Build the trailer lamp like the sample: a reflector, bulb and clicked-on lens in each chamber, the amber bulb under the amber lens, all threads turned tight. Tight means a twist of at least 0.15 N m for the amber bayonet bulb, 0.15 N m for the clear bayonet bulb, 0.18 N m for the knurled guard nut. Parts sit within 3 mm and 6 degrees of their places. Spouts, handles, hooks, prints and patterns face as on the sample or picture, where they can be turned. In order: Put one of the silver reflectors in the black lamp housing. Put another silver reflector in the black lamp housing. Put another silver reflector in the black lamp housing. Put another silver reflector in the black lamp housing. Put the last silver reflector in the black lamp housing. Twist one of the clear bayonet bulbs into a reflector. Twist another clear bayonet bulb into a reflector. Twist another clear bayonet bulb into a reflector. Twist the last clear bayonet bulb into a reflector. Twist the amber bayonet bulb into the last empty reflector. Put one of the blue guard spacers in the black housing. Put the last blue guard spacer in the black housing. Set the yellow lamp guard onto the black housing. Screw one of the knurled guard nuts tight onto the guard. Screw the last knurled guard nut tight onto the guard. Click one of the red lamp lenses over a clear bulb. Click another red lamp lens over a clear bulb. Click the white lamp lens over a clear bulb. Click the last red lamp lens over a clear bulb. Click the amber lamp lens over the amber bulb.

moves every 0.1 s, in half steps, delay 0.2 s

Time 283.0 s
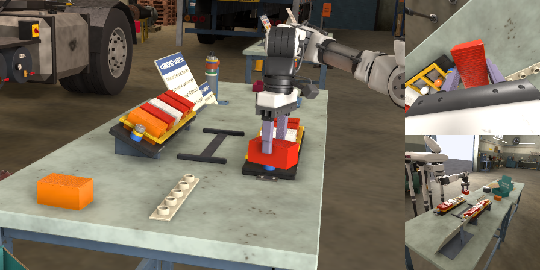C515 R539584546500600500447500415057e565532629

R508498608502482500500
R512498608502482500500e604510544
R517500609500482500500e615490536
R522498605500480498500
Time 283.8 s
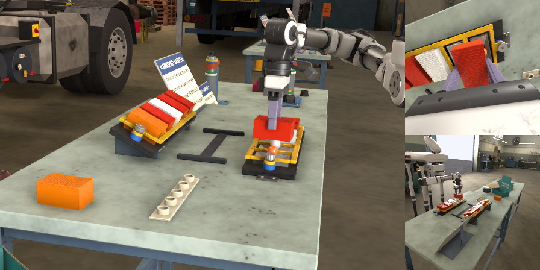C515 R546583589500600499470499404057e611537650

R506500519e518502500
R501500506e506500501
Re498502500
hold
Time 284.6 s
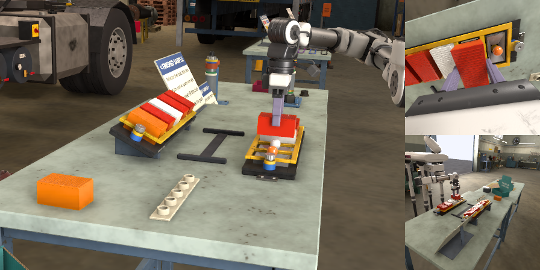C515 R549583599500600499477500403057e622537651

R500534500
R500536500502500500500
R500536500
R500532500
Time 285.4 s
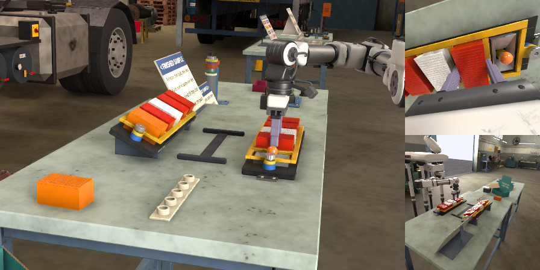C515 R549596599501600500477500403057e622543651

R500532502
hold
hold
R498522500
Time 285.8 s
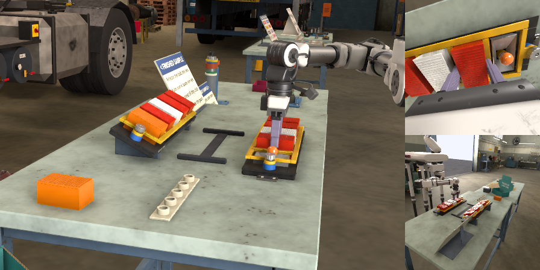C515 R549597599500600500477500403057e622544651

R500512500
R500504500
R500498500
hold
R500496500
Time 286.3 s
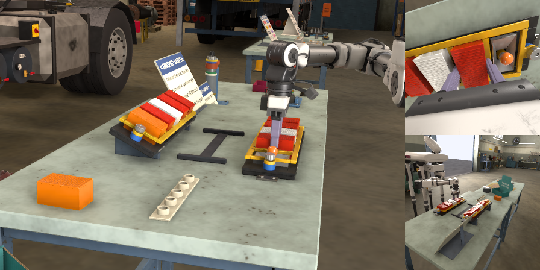C515 R549597599500600500477500403057e622544651

hold
hold
R500496500500500498512
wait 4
R500500500
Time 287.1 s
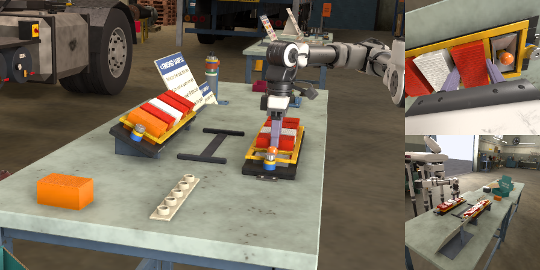C515 R549597599500600500477500403064e622543651

hold
hold
hold
R500480500
R496462498500500502507
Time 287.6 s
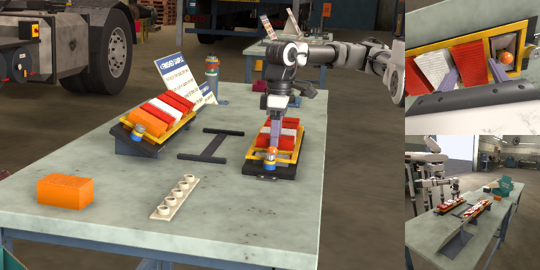C515 R549596599501600500477500403069e622543651

R474462481502500504500
R448474460501500506500
R426486445503500510500
R415494438503502512500
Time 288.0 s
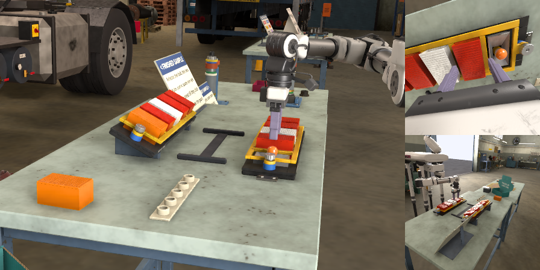C515 R547590598499600500476500403069e619540651

R411500433503502512500
R411502431503502512500
R411502431503502512500
R411500433501502512500
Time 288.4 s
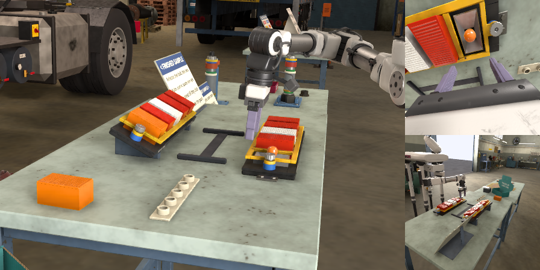C515 R529589585492600503476501403076e597536647

R411500433501500512500
R411502433503500512500
R411502433503502512500
R411502433503502512500e423504439
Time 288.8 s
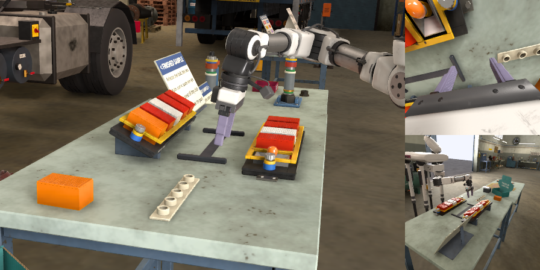C515 R510589570484599504475500403076e576534638

R411502435503502512500
R409502435503502512500
R409500433503500512500
R411500433503500512500
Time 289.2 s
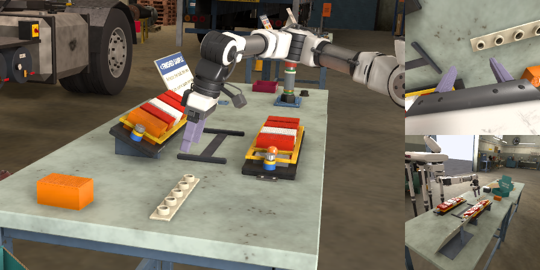C515 R493589558477597507473500404076e558534624

R411502435502502514500
R411502435502502514500
R409502435503502512500
R409502435503502512500
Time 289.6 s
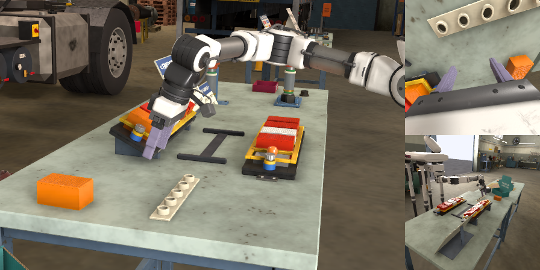C515 R473589543469595509473500404076e545534607

R411502435505500513500
R413500435505500513500
R416500440503502512500
R426502447503502512500
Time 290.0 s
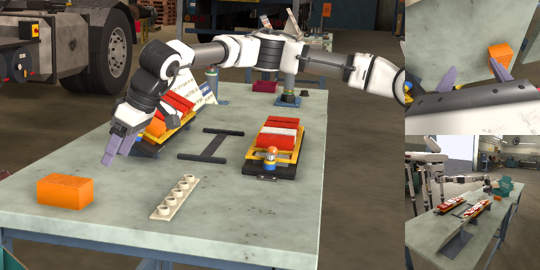C515 R451590527460591512471500404076e536535586

R444502461
R463500475501500506500
R481500492
hold
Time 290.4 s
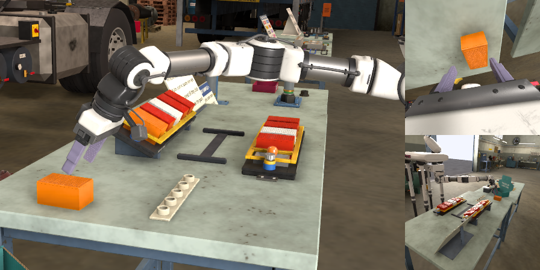C515 R436590515454588515470501405076e532538565

R498502502
hold
R500500500
R500502500
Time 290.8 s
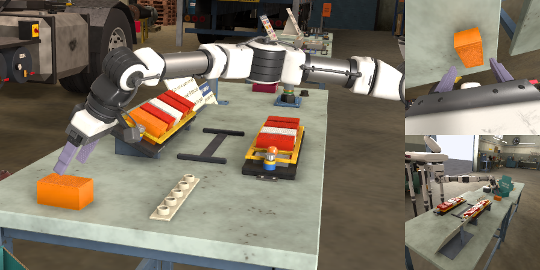C515 R433590514453587515470500405076e532539562

R496514502
R492528503
R490538503
R490538503
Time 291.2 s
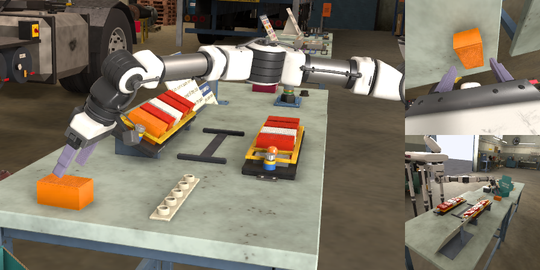C515 R433592515453587515470500405076e532539561

R490534503
R492528503
R496518502
hold
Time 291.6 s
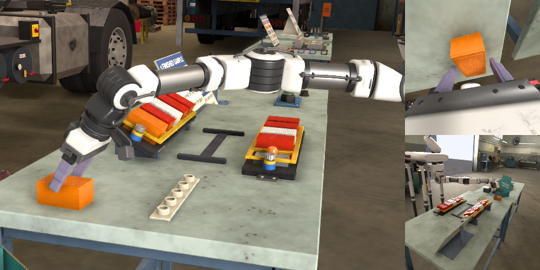C515 R431599515453587515470500405076e532543559

hold
R500500500500500500474
hold
hold
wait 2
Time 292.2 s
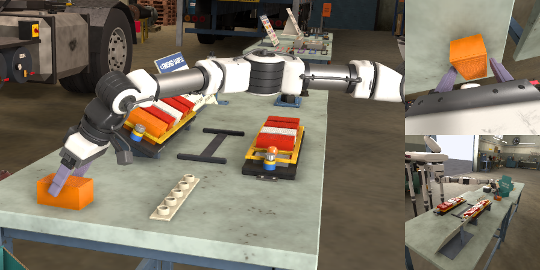C515 R430601515453587515470500405076e532545559

hold
hold
hold
R506480499500500500490
R516464502500502500500
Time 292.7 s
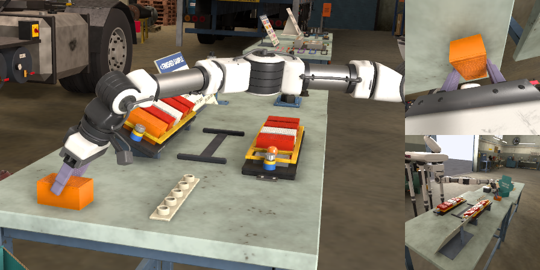C515 R430602515453587515470500405057e532545559

R529466513500516500500
R537480525500528500500e501488528
R543488529500536500500
R546492534500538498500
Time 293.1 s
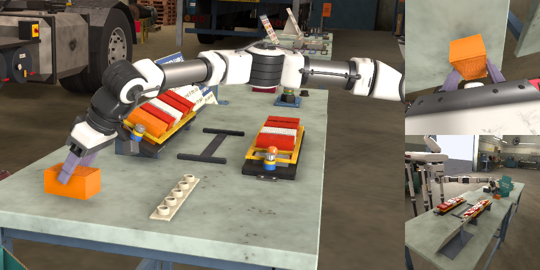C515 R434596516453587517466500406057e532541562

R548494536500538498500
R548494534500538500500
R548494534500538500500
R551494532500538498500
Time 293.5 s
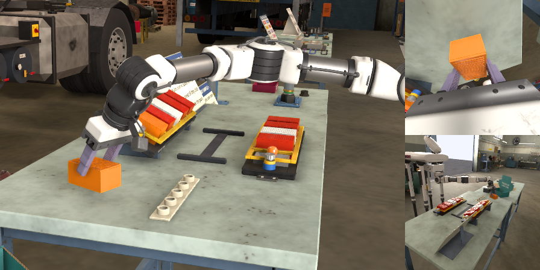C515 R445594524460587531439500421057e532539569

R550494534500540498500
R549494532500540498500
R548494534500538498500
R551492532500538498500
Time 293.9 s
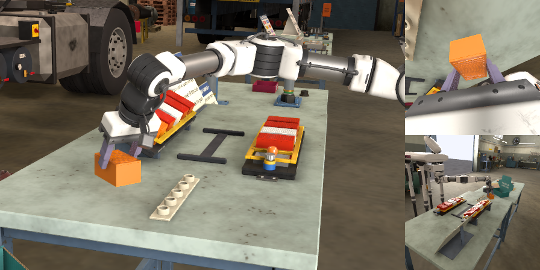C515 R456592531471587541418500442057e533537574

R551492532500538500500e506482521
R551494530500538500500e510464519
R551494530500538498500e512454516
R549494532498538498500e512456516
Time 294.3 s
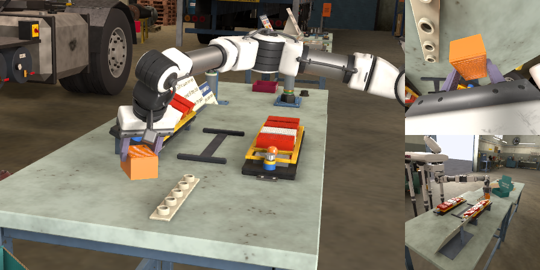C515 R465591537482587547407500465057e534535579

R549494530498538500500e512470521
R551492530500540500500e511482525
R551492530500538498500e512476521
R551494530500538498500e515472524
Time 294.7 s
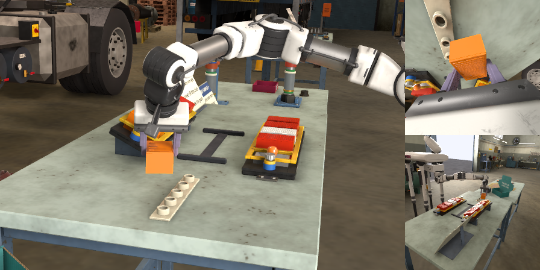C515 R478589545497587549400499496057e537526583

R551494528500538500500
R549494530500538500500
R549492528500538498500
R549492528500538498500
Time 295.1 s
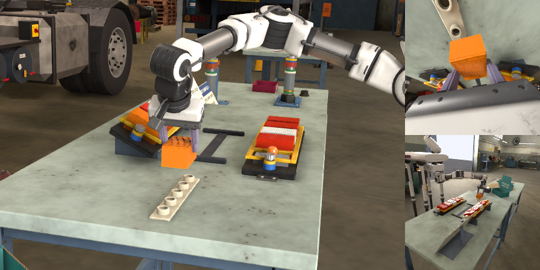C515 R488588550510587549402499521057e540521589

R549492528500538500500
R551492528500540500500
R553494528498540498500
R555494531498538498500
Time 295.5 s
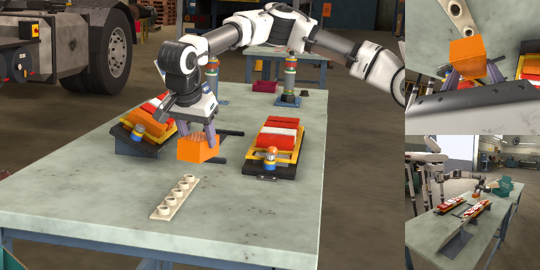C515 R498587556523587544412499548057e544519597

R557492533500538500500
R557492533500538500500
R553492530500538498500
R551494528500538498500e537498547
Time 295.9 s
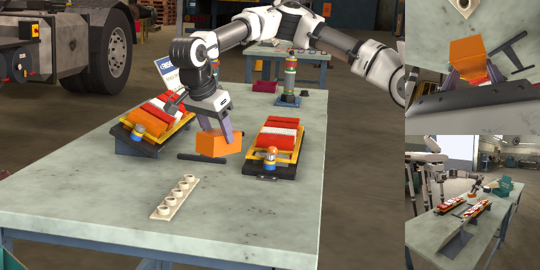C515 R512585564536587533433499574057e551517607

R549494526500538500500e541500549
R547494526500538500500
R544494523500538500500
R542496523500538498500
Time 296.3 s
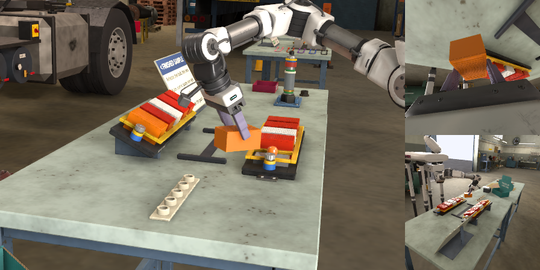C515 R522584569543587523454499589057e559516618

R540496521500538498500
R538498521500538500500
R540498521500538500500e552500538
R542496523500538500500e555520547
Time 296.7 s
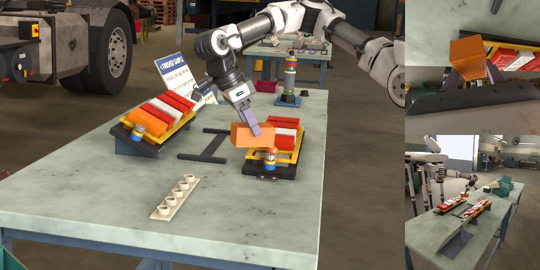C515 R533583574549587508485499599057e569513626

R542498523500536500500e559518545
R540498523500534498500
R532498518500526498500
R521498512500518500500
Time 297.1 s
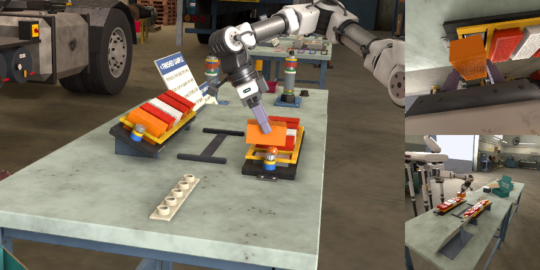C515 R542582579549587494513499599057e582515635

R509498505
hold
R500500500
hold
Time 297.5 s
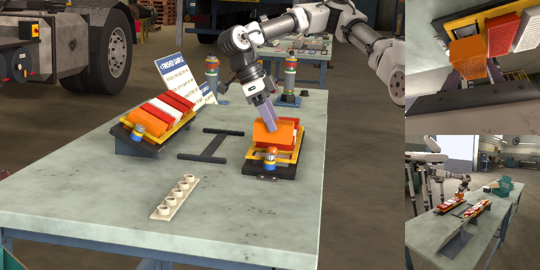C515 R546582581548587489524499597057e590514639

R500502500
R500512502
R502522502502498500500
R502530500
R500534500
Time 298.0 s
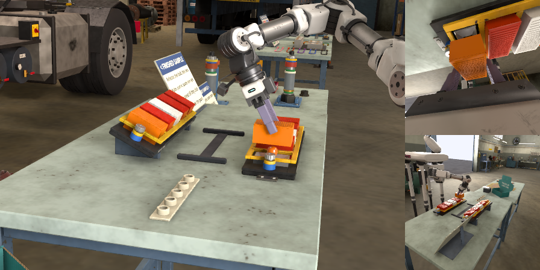C515 R546584581548587489524499597057e590514639

R498536502
R500536500
R500534500
R500528500
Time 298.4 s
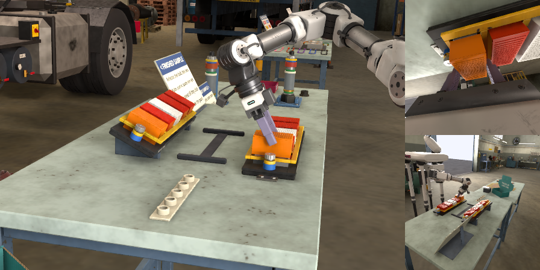C515 R546591582548587490523498597057e588518639

R500522500
R502518500
R504522500
R506528501
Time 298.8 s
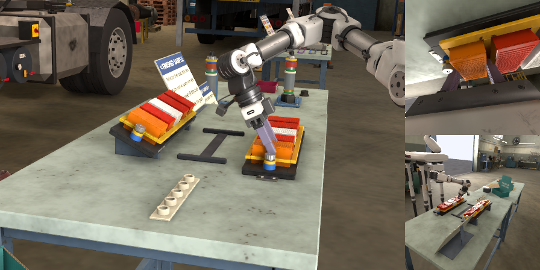C515 R546596581548587490523498597057e586521640

R506530501
R506528501
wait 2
R504520500
R502512500
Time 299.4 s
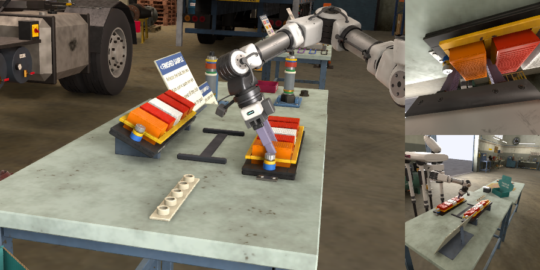C515 R546596581548587490523499597057e586521640

R502504500
R500500500
R500498500
hold
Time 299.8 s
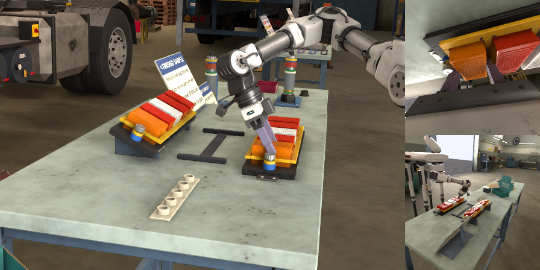C515 R546596581548587490523499597057e586521640

hold
R500498500500500502510
R500498500500500502506
hold
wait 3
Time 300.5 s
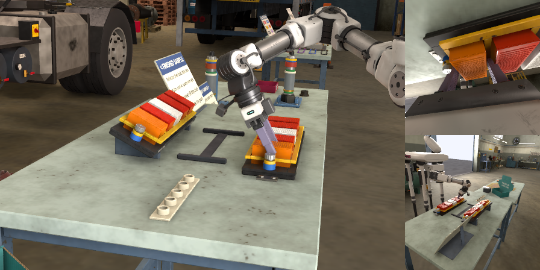C515 R546596582548587490523498597067e587521640

hold
hold
R500484500
R500464500
R504448500
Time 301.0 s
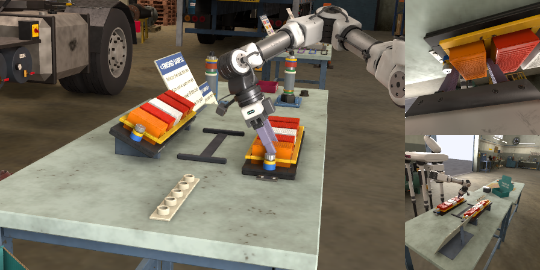C515 R546596581548587490523499597063e587520640

R510442497500500500540
R529440493500500498540e525494507
R548440487500500498540e537502514
R564444485500500500540e549488512
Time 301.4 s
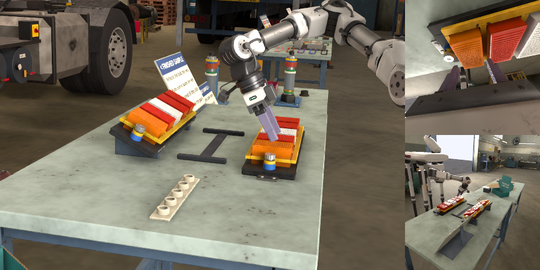C515 R547586581547587490523499597063e590515639

R575446483
R571452482500500498500e548484506
R560458485e535512514
R544470489e523516513
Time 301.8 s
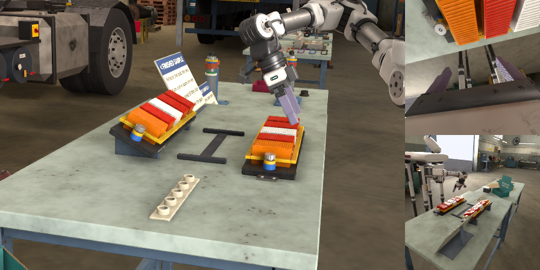C515 R557575578547588490523499597103e600512641

R529480493e517504506
R515490496
R504498498
hold
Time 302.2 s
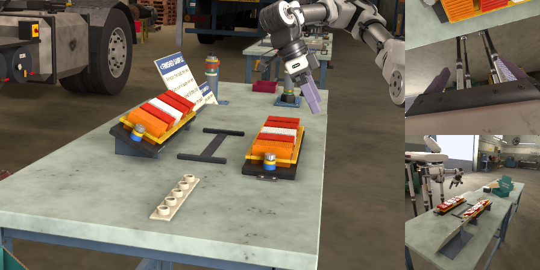C515 R569566575548587490523498597110e606513643

hold
hold
hold
hold
